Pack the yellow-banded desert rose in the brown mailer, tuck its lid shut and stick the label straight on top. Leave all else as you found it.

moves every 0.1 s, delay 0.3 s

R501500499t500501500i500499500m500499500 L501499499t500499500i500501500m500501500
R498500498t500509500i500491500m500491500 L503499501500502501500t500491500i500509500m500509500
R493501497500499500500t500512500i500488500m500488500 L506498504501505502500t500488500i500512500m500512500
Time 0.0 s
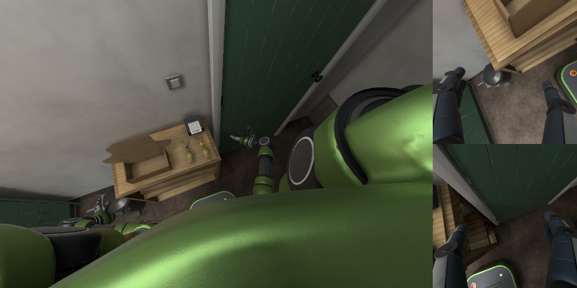C566 R540725364496577564600501506126t500425646i512574647m488574647e540655251 L358726260476584548590537479126t500575645i512426647m488426647e440656233

R484502494499497500500t500511500i500489500m500489500 L512496511502512505500t500489500i500511500m500511500
R474503490498495500500t500510499i500490499m500490499 L519493518504519508500t500489500i500511500m500511500
R466504487498494499500t500511500i500489500m500489500 L525491524504525511500t500489500i500511500m500511500
R461505485498493499500t500511500i500489500m500489500 L529489528505529511500t500489500i500511500m500511500
R459506484498493499500t500512500i500488500m500488500 L530488529505531511500t500489500i500511500m500511500
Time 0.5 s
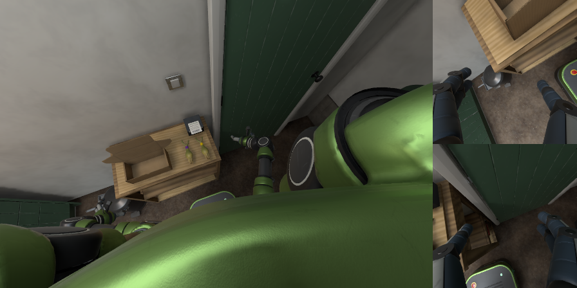C566 R537726363495577563600501507107t500437646i512561647m488561647e541654249 L360725262477583551587540472107t500563646i512438647m488438647e443656232

R458506484497492500500t500511500i500489500m500489500 L530488530506532511500t500489500i500511500m500511500
R457506484497492500500t500511500i500489500m500489500 L531488530506532511500t500489500i500511500m500511500
R457506485497492500500t500504500i500497500m500497500 L530488530505532511500t500489500i500511500m500511500
R457506484498492500500t500513498i500490499m500490499 L531487529505532511500t500489500i500512500m500512500
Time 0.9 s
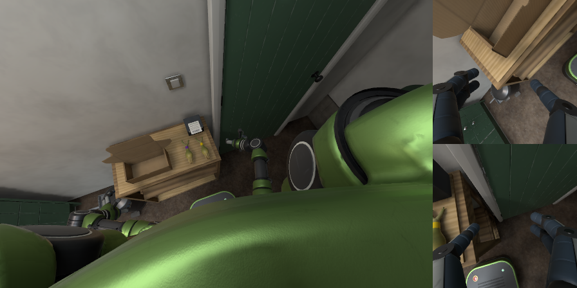C566 R524727359491579561599500515080t500451646i512548647m488548647e544654246 L369721271486578561569552450081t500550646i512451647m488451647e449656231

R457505484498492500500t500504500i500497500m500497500 L530487529505532511500t500488500i500512500m500512500
R457505484498492500500t500513498i500490499m500490499 L530487529506531510500t500488500i500512500m500512500
R457505484498492500500t500496500i500502500m500502500 L530487529506531510500t500487500i500513500m500513500
R457505484498492500500 L530487529506532510500t500495499i500504499m500504499
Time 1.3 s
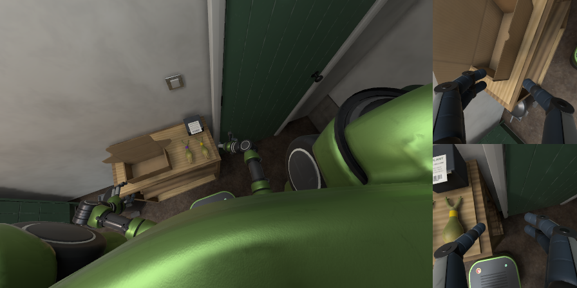C566 R510730354487581557597500523059t500462645i512539646m488539646e548654247 L379717282500573568540562433055t500537646i512465647m488465647e454655228

R457505484498492500500t500493501 L531486528506532511500t500486496i500511497m500511497
R458505484498493500500 L531487528506531511500t500496499i500503499m500503499
R459505484498493500500 L530487526506530511500t500489497i500508498m500508498
R465504487498494500500 L526489523506525510500t500503501i500497501m500497501
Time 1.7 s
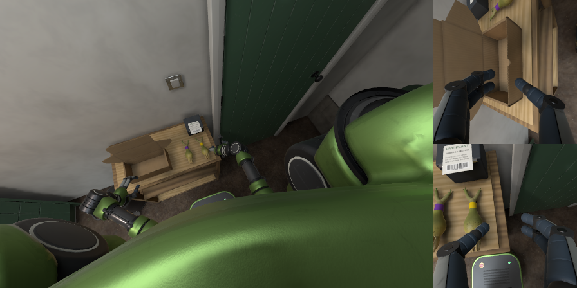C566 R495731349482582554595500531059t500462645i512538646m488538646e552654250 L389713291516570570507570428032t500525646i512476647m488476647e455655224

R473503490498495500500 L520491517505520507500t500497499i500503500m500503500
R484502493 L513494510503512505500t500506502i500497501m500497501
R492500496500498500500 Li500499501m500499501
L503498501501502501500
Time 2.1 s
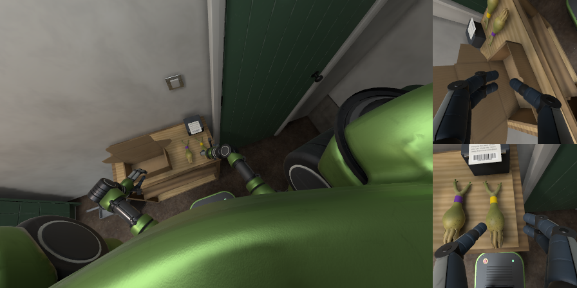C566 R483733344479583551592500538062t500460645i512539646m488539646e553655255 L399709300530569566476573436020t500518644i512481645m488481645e454654221

hold
hold
hold
hold
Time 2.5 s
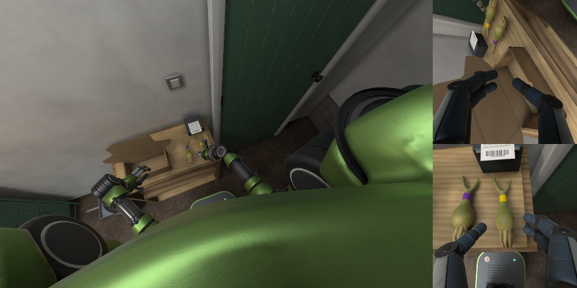C566 R479734343478584550592500540062t500460645i512539646m488539646e553655256 L402708302533568565469573439026t500522645i512479646m488479646e454654220

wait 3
R500503502
R498509505
R496518510500499500500
R493526514 L500499499
R493527515
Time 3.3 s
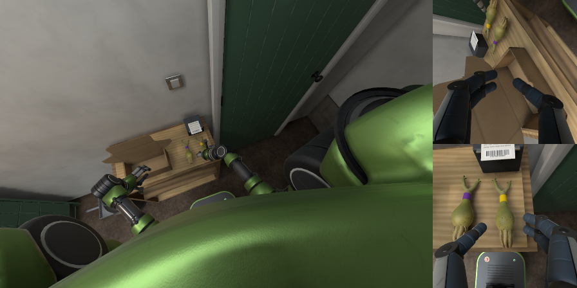C566 R479734343478584550591500540062t500460645i512539646m488539646e552655256 L402708302533568565469573439026t500522645i512479646m488479646e454654220

R493525514
R494522512
R495519511t500504500i500496500m500496500
R496515508t500505500i500495500m500495500
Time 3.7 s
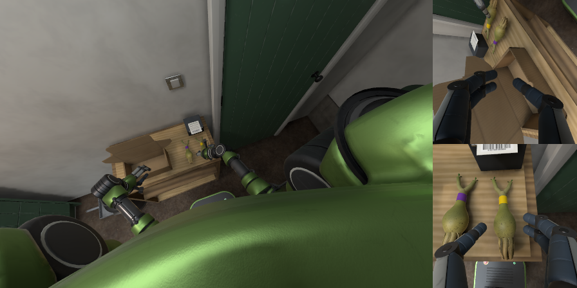C566 R477742348478584550591500541062t500460645i512539646m488539646e547656263 L401708301533568565469573439026t500522645i512479646m488479646e454654220

R498511506t500505500
R499506503t500502500i500499500m500499500
Rt500506499i500496500m500496500
Rt500502500i500499500m500499500
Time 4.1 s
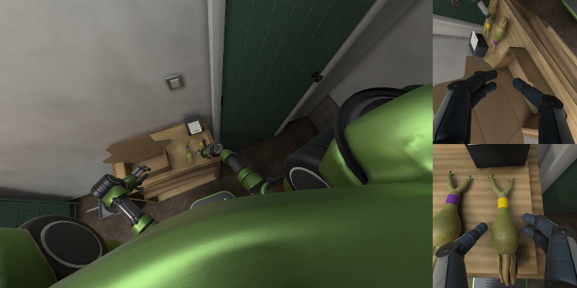C566 R476748351478584550591500541055t500463646i512536646m488536646e544656269 L401708301533568565469573439026t500522645i512479646m488479646e454654220

Rt500505499i500496500m500496500
Rt500504500i500495500m500495500
Rt500504500
Rt500504501i500495500m500495500
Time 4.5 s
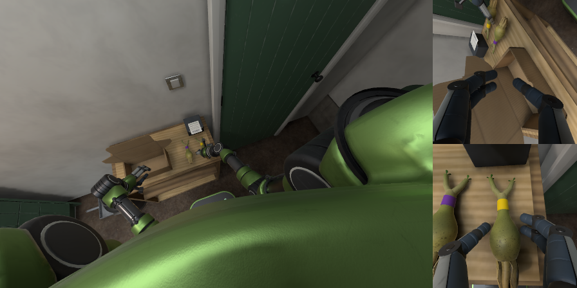C566 R475749352478584550591500541049t500467645i512533646m488533646e543656270 L402708301533568565469573439026t500522645i512479646m488479646e455654220

Rt500504500i500495500m500495500
Rt500504500i500495500m500499500
Rt500499500i500495500
Rt500499500i500495500
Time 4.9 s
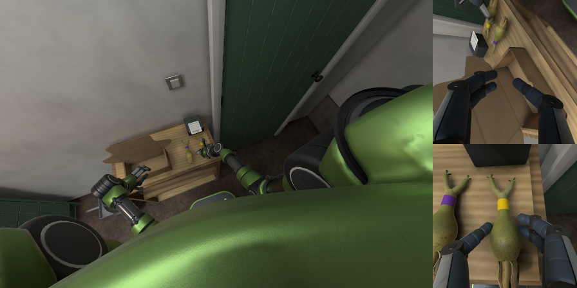C566 R475749352478584550591500541040t500472645i512528646m488529647e543656270 L401708301533568565469573439026t500522645i512479646m488479646e454654220

Ri500495500
Ri500495500
Rt500502500i500499500m500498500
Rt500506499i500498499m500496499
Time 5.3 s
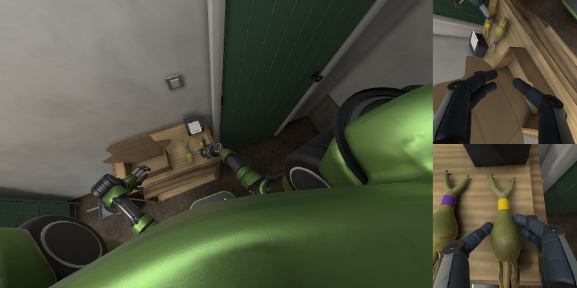C566 R475749352478584550591500541037t500471646i512523647m488529647e543656270 L401708301533568565469573439026t500522645i512479646m488479646e454654220

Ri500499499
Ri500498499
Rt500505499i500496499m500496499
Rt500506498m500495499
